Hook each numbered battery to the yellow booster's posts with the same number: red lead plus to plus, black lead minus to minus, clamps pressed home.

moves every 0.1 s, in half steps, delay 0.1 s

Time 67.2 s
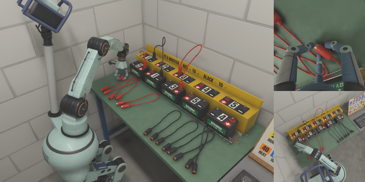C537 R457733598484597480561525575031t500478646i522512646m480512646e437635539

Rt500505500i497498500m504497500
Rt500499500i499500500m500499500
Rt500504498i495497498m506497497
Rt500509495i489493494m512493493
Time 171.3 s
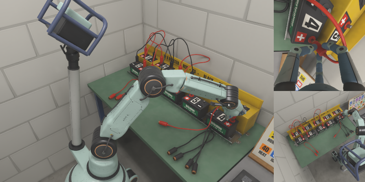C537 R620698450542581541568443546019t500485645i516507646m483510646e511621422

hold
hold
hold
R502506500502500502500
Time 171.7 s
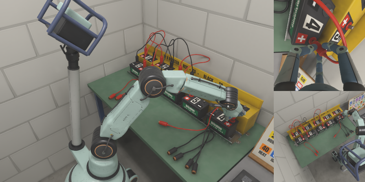C537 R619699450542581541568442545019t500485645i516507646m483510646e511621422

R502508500
R502508500502502502500
hold
R502506500
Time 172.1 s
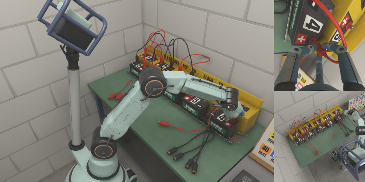C537 R620700450541581542569442544019t500485644i516507646m483510646e511622422

hold
R502508500
R502514500
R502520500
R502524500
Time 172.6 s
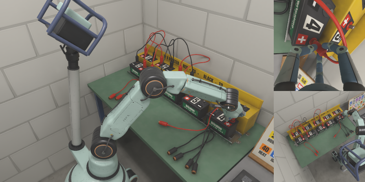C537 R620701450541581542569442544019t500486644i516507646m483511646e512622422

R502528500
R502534500
R502536500
R504528502
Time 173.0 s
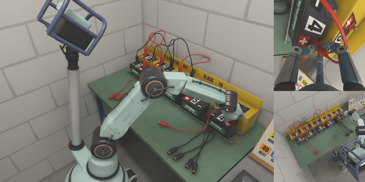C537 R619703450542580542568442544018t500488643i517508646m484513645e512622422

hold
hold
R504512502t500512494i475488485m522483486
R502500500500500502500t500502499i486494493m512489494
R500494500500500500500t500491502i499502499m499497500
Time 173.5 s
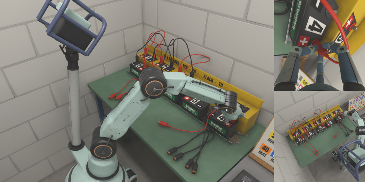C537 R619703450542581542569442544019t500487644i517507646m484513645e512622422

R500490500t500488503i504506501m494500501
R500476500t500488503i505507501m494501501
R498458498t500493502i504507501m495501501
R489440491496504498500t500498500i504505500m498501500
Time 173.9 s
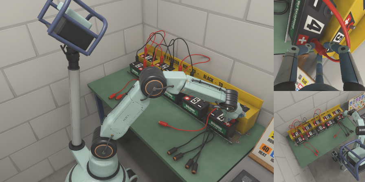C537 R619699450542581542569442544033t500474647i521511647m479512646e510621421

R473426483490506497500t500501500i503504500
R443426468484508500500
R418438458479512506500t500496500i505503500m497502500
R398462472478518520500i503500500
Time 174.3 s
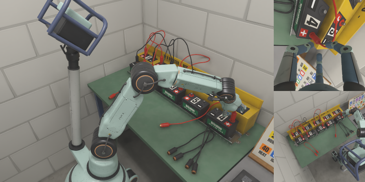C537 R610684444544584532571445545037t500474647i524515647m477513646e495611421

R390486495477526534500
R396500512478530540500i500499500
R406502519482532542500
R411500524484534543500
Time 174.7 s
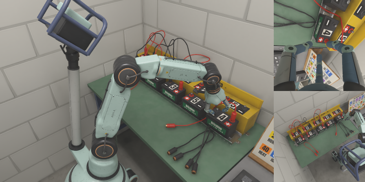C537 R585681444524597509591474533044t500470647i526515647m475515647e485607423

R419504526486534541500
R423512529490534541500
R429522527494534540500
R433534528498534538500
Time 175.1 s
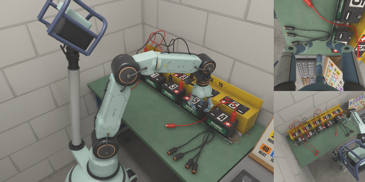C537 R569682448500600500599500512044t500470647i526515647m475515647e486608426

R433544528500534538500
R435554528502534538500
R439562528505534537500
R443572529507536535500
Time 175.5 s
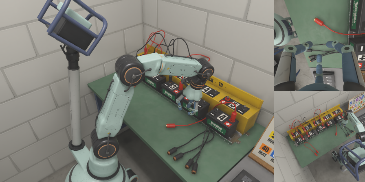C537 R554693454473596504595527486044t500470647i526515647m475515647e491611427

R445578529507536533500
R451582529509536529500
R455582530511536527500
R465568525510530521500
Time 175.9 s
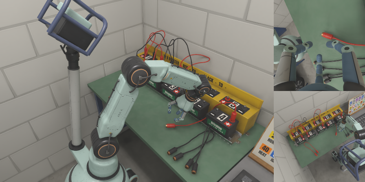C537 R541710462454587520579550464044t500470647i526515647m475515647e498614429

R476550518509522515500
R489526509505512507500
hold
hold
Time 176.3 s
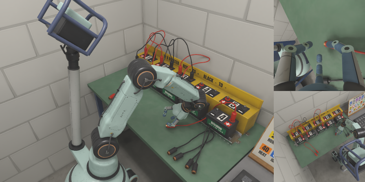C537 R537719465450581531568559457044t500470647i526515647m475515647e501616430

hold
R500500500
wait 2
R508500501500490500500
R516500502500480500500
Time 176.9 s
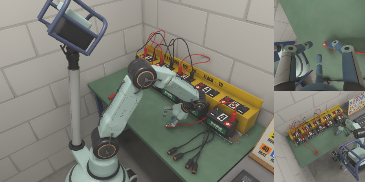C537 R538719465449581529570559459044t500470647i526515647m475515647e501617430

R526500504500468500500
R534500505500458500500
R536502505502454500500
R534502503502456500500
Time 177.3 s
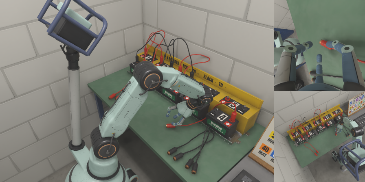C537 R544719466443581514579559481044t500470647i526515647m475515647e509623434

R528500503500464500500
R520500504500474500500
R510500501
hold
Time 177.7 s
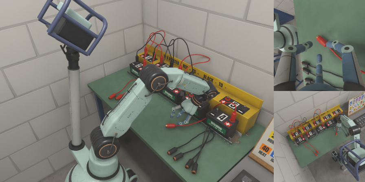C537 R549719466441581502581559497044t500470647i526515647m475515647e513628438

hold
hold
hold
R492512501500498504500
R486524503499498506500
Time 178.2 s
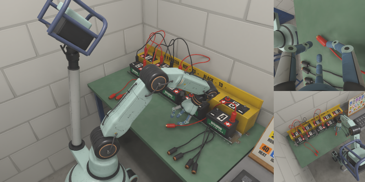C537 R549719466441580502580559497044t500470647i526515647m475515647e514629438

R482538504499498508500
R480544502501500508500
R484542502
R490534501
